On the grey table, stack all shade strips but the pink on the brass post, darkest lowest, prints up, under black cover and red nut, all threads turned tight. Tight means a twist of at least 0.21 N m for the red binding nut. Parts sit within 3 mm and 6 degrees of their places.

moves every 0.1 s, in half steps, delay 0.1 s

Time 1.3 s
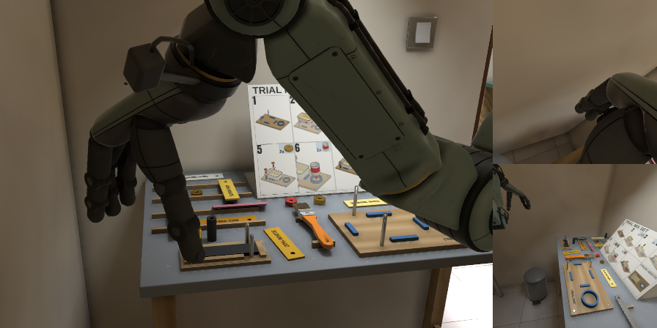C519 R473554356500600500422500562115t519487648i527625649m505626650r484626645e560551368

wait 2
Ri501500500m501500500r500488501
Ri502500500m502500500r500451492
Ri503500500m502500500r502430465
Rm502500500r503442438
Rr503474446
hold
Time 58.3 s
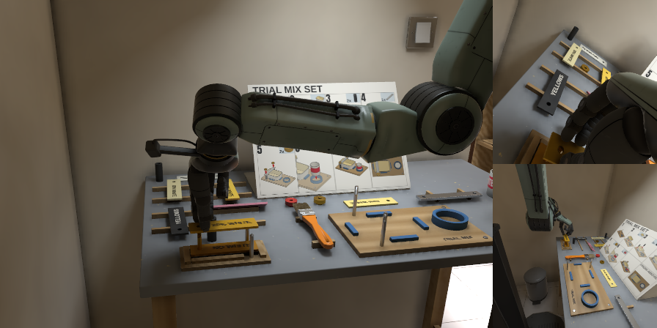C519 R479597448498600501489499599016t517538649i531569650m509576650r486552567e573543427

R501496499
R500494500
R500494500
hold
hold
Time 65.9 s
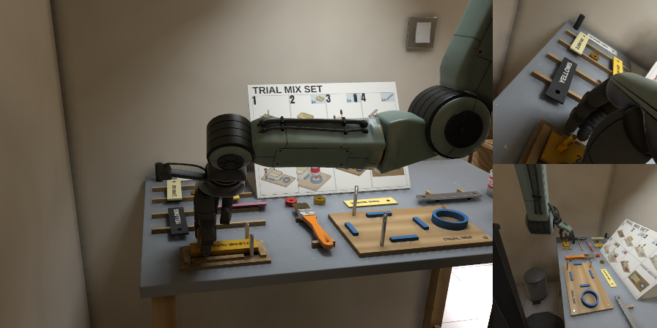C519 R480609449492600498490501599040t520526649i531585650m508585650r487549580e577545428

R500476500
R500460500
R506446503500502500500
R518442513500508500500
R533448526500514500500
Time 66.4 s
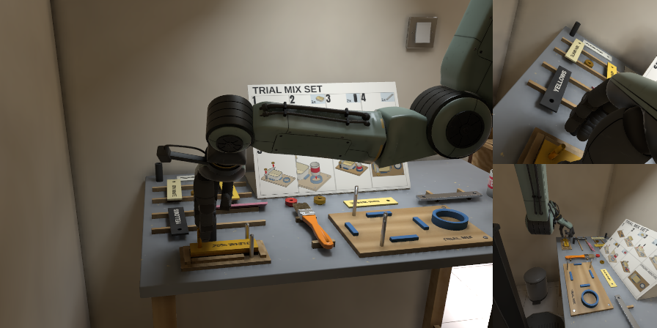C519 R480600449491600498490501600039t520527649i531585650m508585650r487549580e578545428

R556466543500524500500
R575482558501532499500
R589494567501536499500
R596500571500538500500
R599504574500540500500
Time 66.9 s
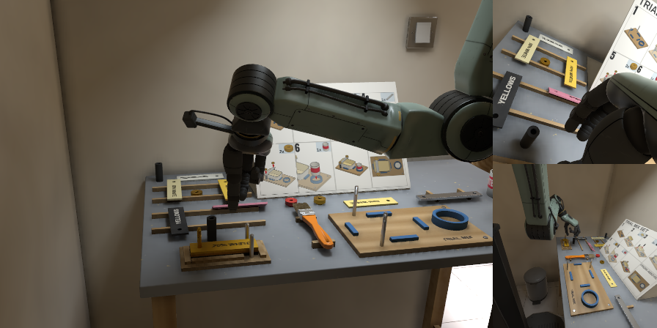C519 R499592464490600500517501598039t520527649i531585650m508585650r487549580e590548431

R599502574501542499500
R599502574503542497500
R599504574501542499500
R599504574501540499500
R598502575501540499500
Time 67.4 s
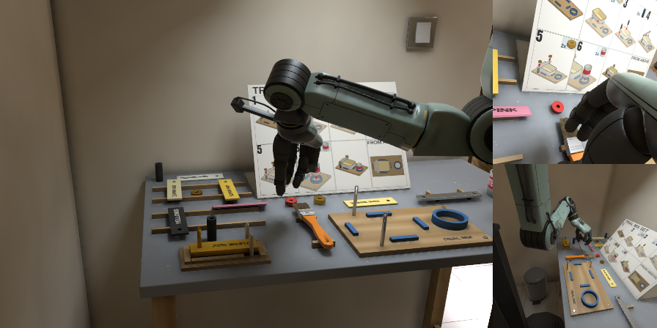C519 R526592484490599503553502585038t520527649i531585650m508585650r487549580e602549432

R598502573503542497500
R599502574503542497500
R599502574503540497500
R596502574501540499500
R596502574501542499500
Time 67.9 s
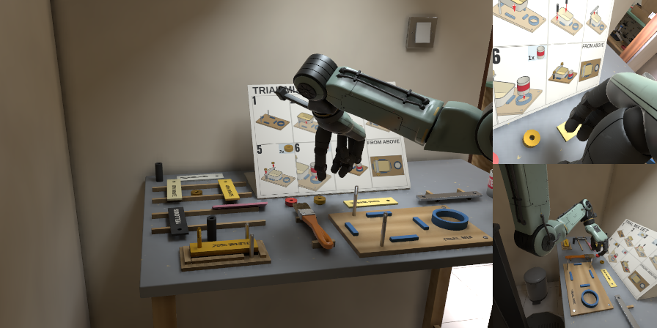C519 R550592502492600507578502562038t520527649i531585650m508585650r487549580e605549431

R596502574503540497500
R588502565503536497500
R575502555503532497500
R553500541503522497500
R533502526503514497500
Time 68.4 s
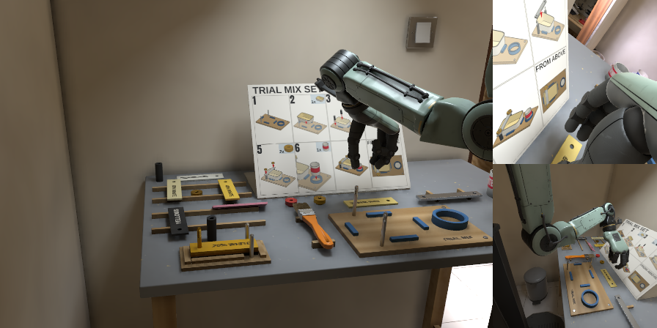C519 R576593521495599509595502530038t520527649i531585650m508585650r487549580e603549436

R515502513
hold
hold
hold
B499500503
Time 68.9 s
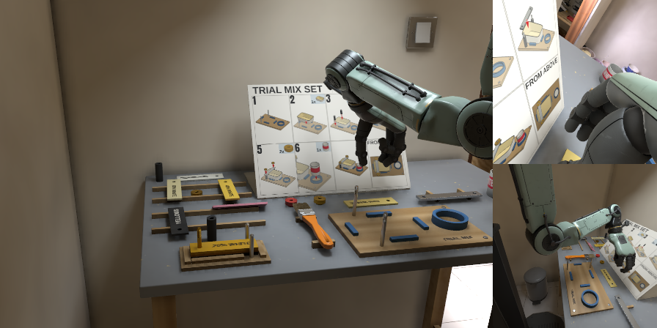C519 R579593524496599510597501526038t520527649i531585650m508585650r487549580e602549437

B494500514
B489500528
B484499540
B480499549
R499498496 B478499553
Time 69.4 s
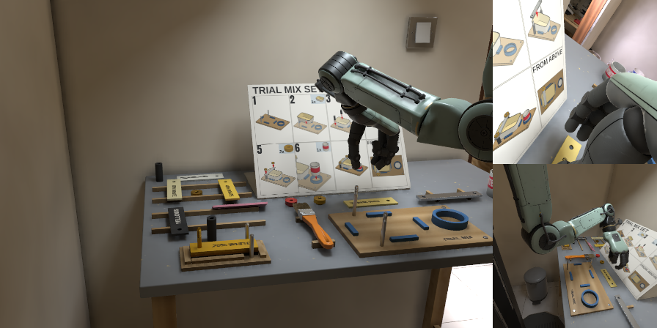C519 R571593517496599510594501533038t520527649i531585650m508585650r486549580e601549432

B478499554
B479499550
B482499542
B487500531
B493500516
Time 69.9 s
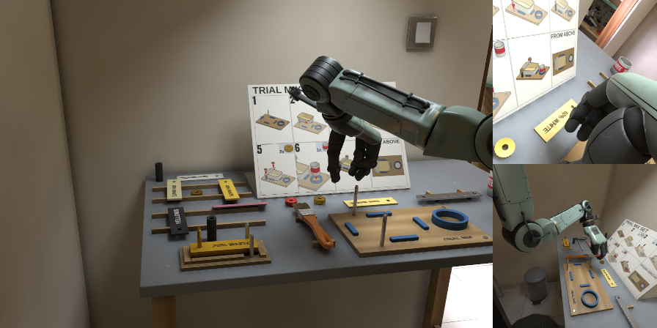C519 R554593494494599509586501551038t520527649i531585650m508585650r486549580e601549417

R501502504 B499500507
B504500509
B509500519
B513500529
R497500500 B516500538
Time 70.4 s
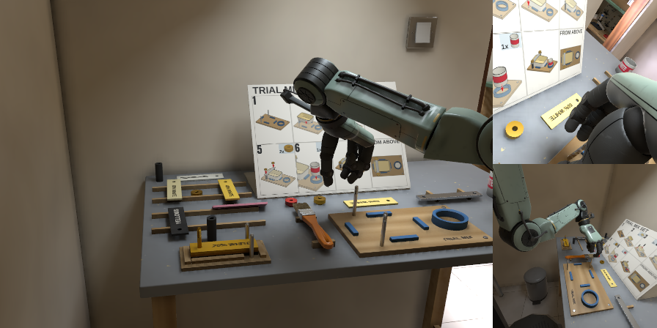C519 R550593493493599509583501555038t520527649i531585650m508585650r487549580e599549418

B519501546
R497500500 B522501553
B524501557
B525501560
B526501563
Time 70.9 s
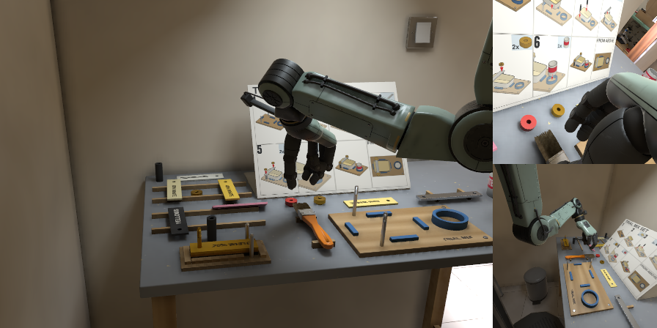C519 R524593487492599507570501571038t520527649i531585650m508585650r487549580e586549425

B527502564
B526502563
B525501558
B523501553
B520501549
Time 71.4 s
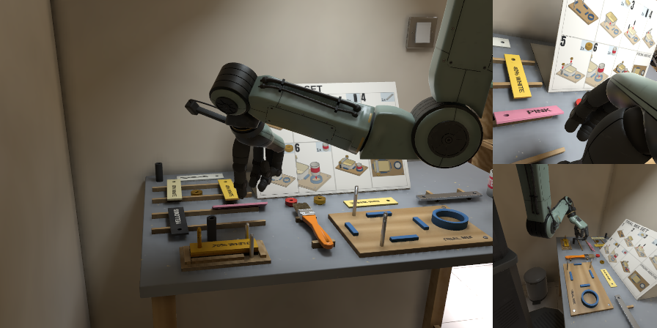C519 R497593475491599505552501585038t520527649i531585650m508585650r487549580e572549429

B517501541
B514501532
B510500522
R501500501 B505500512
R503500503
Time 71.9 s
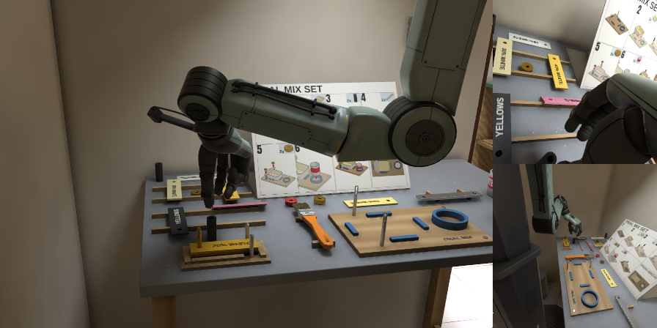C519 R484593466490599504541501591038t520527649i531585650m508585650r487549580e566549429

R504498501
hold
hold
hold
R498502527500510500500
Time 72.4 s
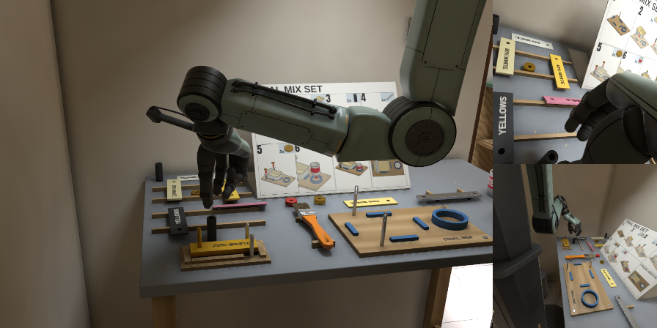C519 R483593466490599504540501592038t520527649i531585650m508585650r486549580e566549429

R496504557500522500500
R494504581500530500500
R494504595500536500500
R494504603501540499500
R494504606501544499500
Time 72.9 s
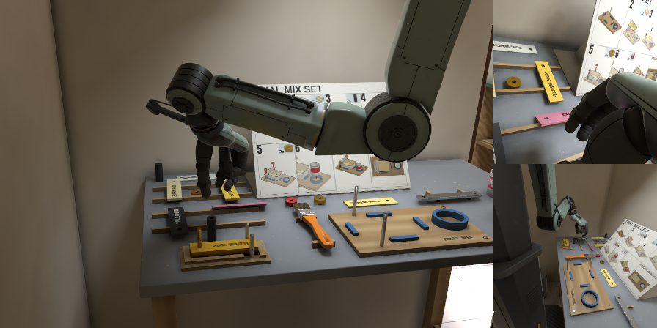C519 R482594485491599505562501578038t520527649i531585650m508585650r487549580e553547435

R497502609503544500500
R498498610503544500500
R499496609503546500500
R501494608503548500500
R501494596503544500500
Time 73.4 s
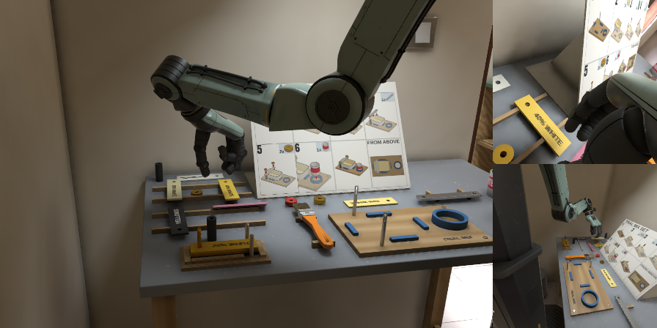C519 R482594512494599509587501549038t520527649i531585650m508585650r487549580e537540448

R501494582503536500500
R502494557501524501500
R502494534501516501500
R501496516
hold
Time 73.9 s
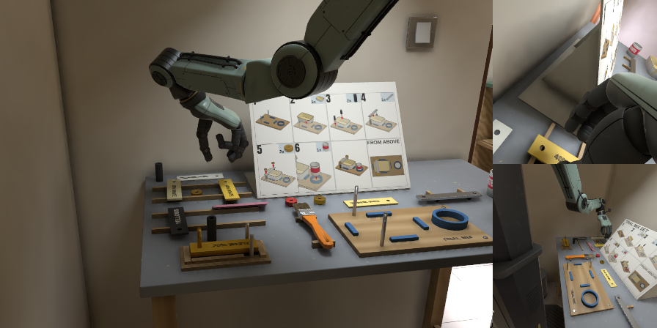C519 R482593532497599511598501521038t520527649i531585650m508585650r487549580e524529464

hold
R500500500500500500500
hold
R501512504496500499500
R504534513492500497500
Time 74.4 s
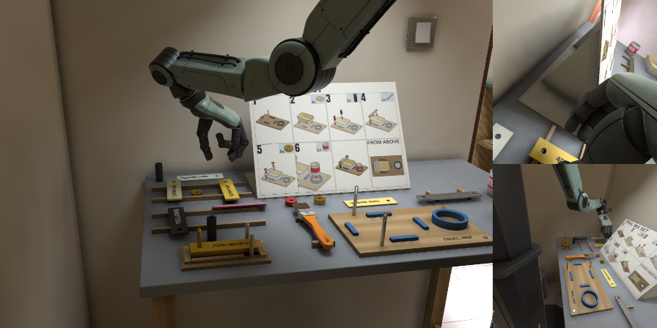C519 R482593532497599511598501520038t520527649i531585650m508585650r487549580e524529465

R508552517489500497500
R512562516490500498500
R511558509494500500500
R508544503497500500500
R506528500
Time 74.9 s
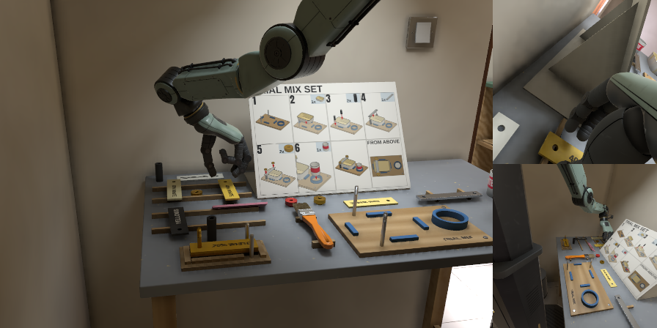C519 R485607535499600503598500520038t520527649i531585650m508585650r487549580e520522472

R503514500
R500506500
hold
hold
hold
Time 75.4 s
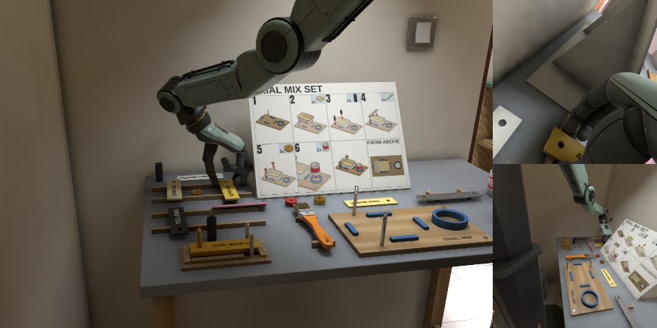C519 R486611535499600503598500520038t520527649i531585650m508585650r486549580e518520473

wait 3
Rt500505500i500497500m500496500
Rt500506500i500495500m500495500
R500498500t500506500i500495500m500495500
Rt499505500i500495500m500495500
R500500500t499505500i500495500m500495500
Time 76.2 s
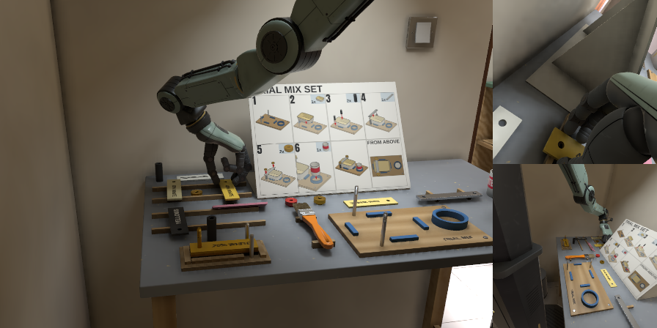C519 R485611535499600503598500520028t520533649i531580650m508580650r487549580e518520473

Rt500505500i500495500m500495500
Rt500505500i500495500m500499500
Rt500506500i500495500
Rt500501500i500495500
Rt500502499i500499500m500499500
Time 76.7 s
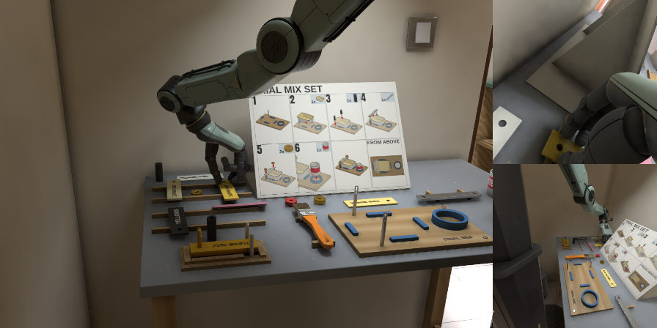C519 R485611535499600503598500520016t519539650i531573650m508577650r487549580e518520473

Rt501506498i499498499m500497499r500500499
Rt501511497i499496498m500495498r500500496
Rt501514496i499494498m500494498
Rr500500496
R500498500r500500497
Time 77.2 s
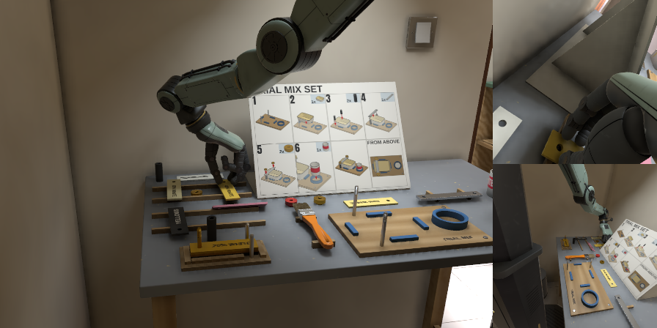C519 R485611535499600503598500520016t519539649i531572650m508576650r487549576e518520473

R500494500r500500497
R499484501r500501497
R496472501503500500500
R493458498506500500500r500501497
R490444498507500502500
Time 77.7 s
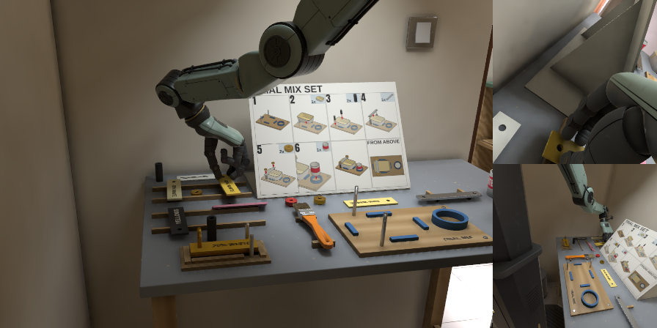C519 R485606535499600504598500520016t518540649i531572650m508577651r486550572e520522472

R489440491508494503500r500501497
R489446474507486502500
R495462455506478500500
R500478434503468500500r500501499
R504490418499460499500
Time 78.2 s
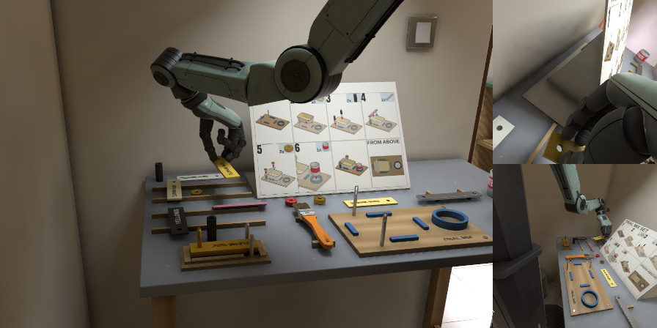C519 R482592526496599510593501536016t518540649i531572650m508577651r486551568e530534458

R507498404499454499500
R509502394499450499500
R509504388497446497500
R508504384496444496500
R508504384497444497500
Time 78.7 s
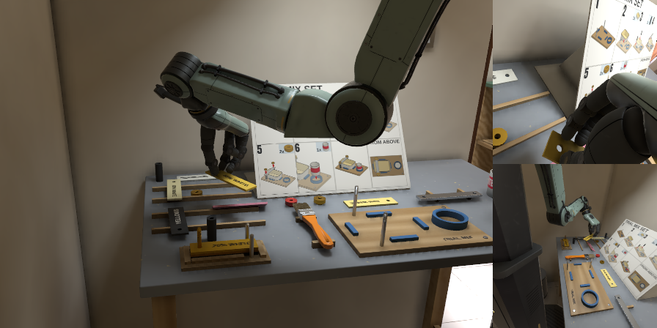C519 R484592497494600505566500575016t518540649i531572650m508577651r486552568e550546438

R509504383497444497500
R509506383497444497500
R508506384497444497500
R508504384497444497500
R508504384497444497500
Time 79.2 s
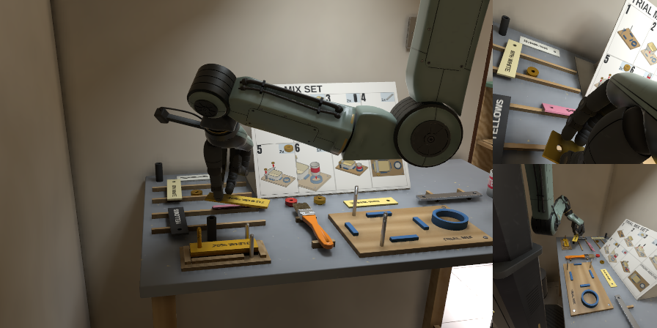C519 R487593465495600502519499598016t518540649i531571650m508577651r486552568e573549429

R508504395497448497500
R506504411497456497500
R504504435496468499500
R502502459496480499500
R499502479497490500500
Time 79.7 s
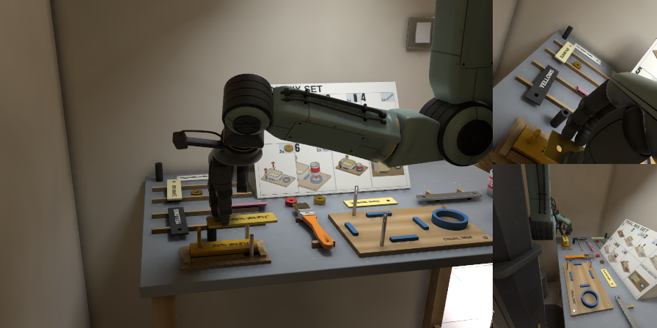C519 R488593444497600500483499599016t518540649i531571650m508577651r486552568e583549431

hold
hold
hold
R486500508500504497500
R470502518501508499500
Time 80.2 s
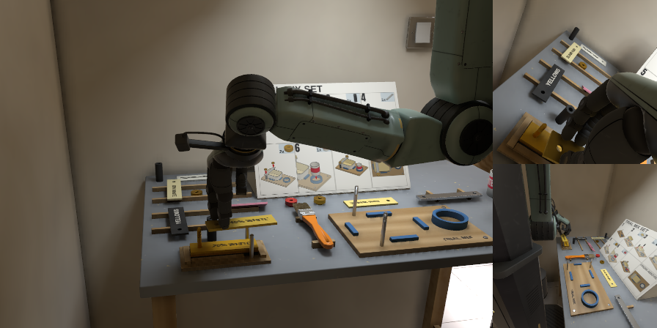C519 R487593444498600500483500599016t518540649i531571650m508577651r486552568e581549430

R463506522501510499500
R464508521503510497500
R477510514501508499500
R490512507
R499512501
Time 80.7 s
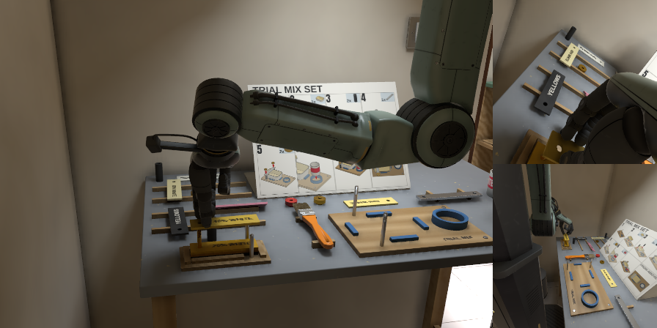C519 R480596448499600501490499600016t518540649i531571650m508577651r486552568e572549429

R500510500
R500508500
hold
R500502500
R500500500503500500500
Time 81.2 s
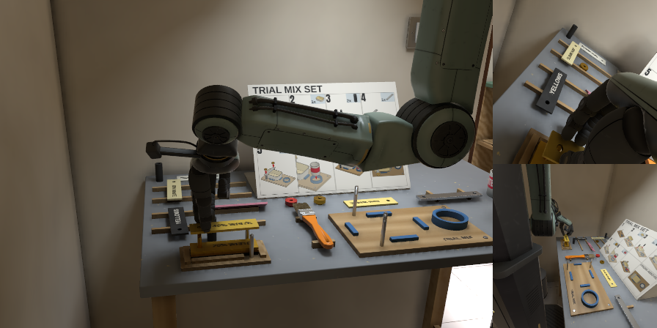C519 R479598448499600501490499600016t518540649i531571650m508577651r486552568e572549429

hold
R500500500500500500500
hold
R500506500
R500514500
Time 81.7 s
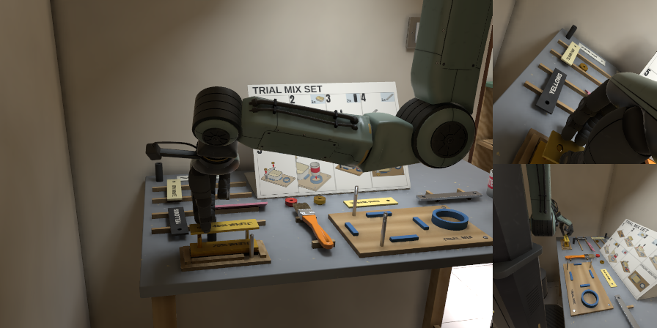C519 R479598448499600501490498600016t518540649i531571650m508577651r486552568e572549429

R500522500
R500528500
R501530499
R501528499
R500518500
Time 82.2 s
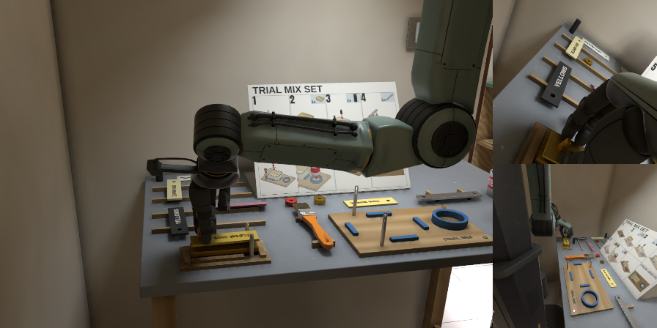C519 R480605448499600502490498600016t518540649i531571650m508577651r486552568e573549429

R500510500
R500504500
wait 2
Rt502511497i499497499m499495498
Rt502500499i500505500m500501499r500498505
Rt502489500i501513500m500509499r500497508
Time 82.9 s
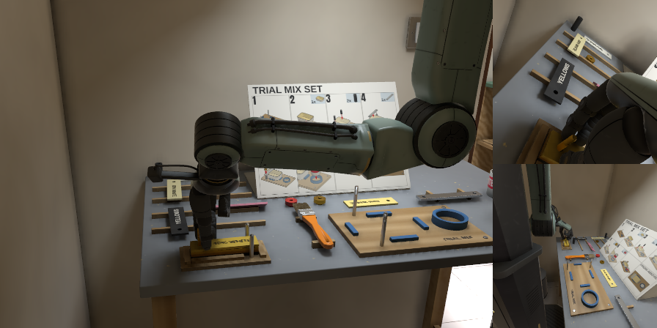C519 R480607448499600502490498600016t518540649i531572650m508577651r486552568e573549429

Rt501484500i500514500m500511499r500499507
Ri500511500m500509500r500499507
hold
Rt500498500
Rr500500501
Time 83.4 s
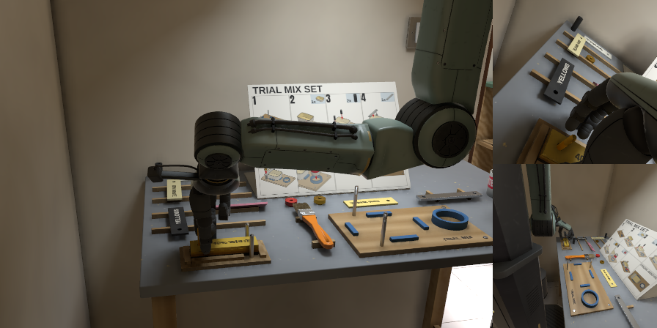C519 R480607448499600501490498600045t519524649i531588650m508588650r487548579e573549429

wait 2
R500494500
R500488500
R500476500
R501462501
R500452508500496500500
